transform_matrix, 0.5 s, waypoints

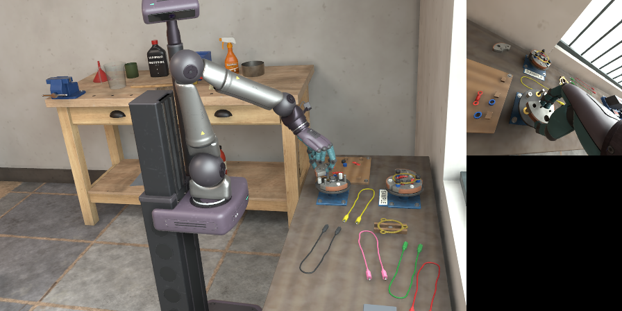R 409 124 100, 2 1 -100, 95 -32 2, 31, tips 15 23 124, 24 69 125, 7 70 125, -10 42 56, -22 42 50. Base. Camera 662 -1427 829, -31 87 -39, 95 29 -10
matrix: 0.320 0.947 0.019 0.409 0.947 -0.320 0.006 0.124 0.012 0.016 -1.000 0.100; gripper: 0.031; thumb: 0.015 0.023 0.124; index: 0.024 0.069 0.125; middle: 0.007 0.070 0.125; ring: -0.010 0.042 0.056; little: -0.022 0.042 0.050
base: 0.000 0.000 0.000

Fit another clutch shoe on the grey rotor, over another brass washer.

matrix: 0.321 0.947 0.021 0.410 0.947 -0.321 0.007 0.122 0.014 0.018 -1.000 0.091; gripper: 0.017; thumb: 0.017 0.042 0.119; index: 0.022 0.060 0.123; middle: 0.006 0.060 0.122; ring: -0.010 0.041 0.057; little: -0.021 0.042 0.051
